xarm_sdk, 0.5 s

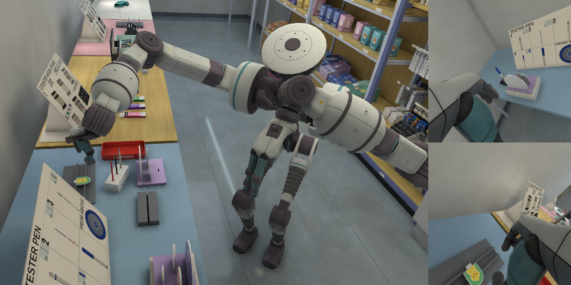R 799 -506 126, -5 -7 -100, -32 -94 8, 28, tips 24 25 134, 24 91 136, 8 54 93. L 725 134 290, 0 0 -100, -100 0 0, 119, tips 22 14 152, 30 -130 154, 6 -130 154. Base. Camera 1471 360 887, -75 -38 -55, -50 86 8
right.set_servo_cartesian([799.4, -505.9, 125.8, 175.1, 1.3, -19.1])
right.set_gripper_position(199)
right.move_thumb(24.2, 24.6, 133.5)
right.move_index(24.5, 91.4, 135.5)
right.move_middle(8.5, 54.4, 92.7)
left.set_servo_cartesian([724.6, 134.3, 289.6, -180.0, 0.0, -90.0])
left.set_gripper_position(850)
left.move_thumb(21.5, 13.6, 151.9)
left.move_index(29.9, -129.6, 153.6)
left.move_middle(5.8, -130.1, 154.5)
base.move(0.0, 0.0, 0.0)

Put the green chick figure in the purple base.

right.set_servo_cartesian([809.9, -517.3, 80.0, 178.7, 0.4, -38.1])
right.move_thumb(24.2, 24.5, 133.5)
right.move_index(24.3, 91.6, 135.6)
right.move_middle(8.5, 54.4, 92.8)
left.set_servo_cartesian([724.4, 134.1, 289.7, -180.0, 0.0, -90.0])
